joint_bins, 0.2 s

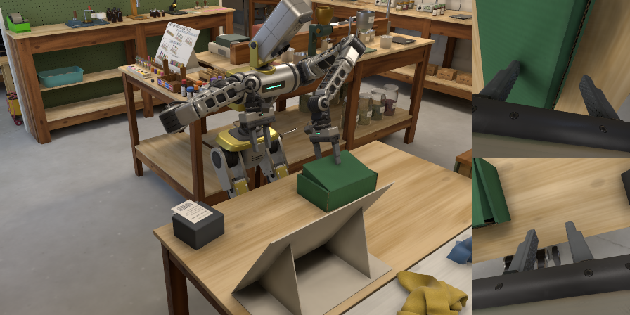R joints 85 67 -57 120 88 -105 51, 408 -287 215, 30 -1 -95, -2 -100 1, 40. L joints 124 3 -126 100 99 -54 -1, 454 -14 101, 35 0 -94, -93 2 -35, 85. Torso joints 374. Base. Camera 1436 -1091 842, -74 50 -46, 57 82 -1

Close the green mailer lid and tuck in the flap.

128 129 129 125 133 127 124 93 120 130 130 120 144 125 112 196 129 128 128 128
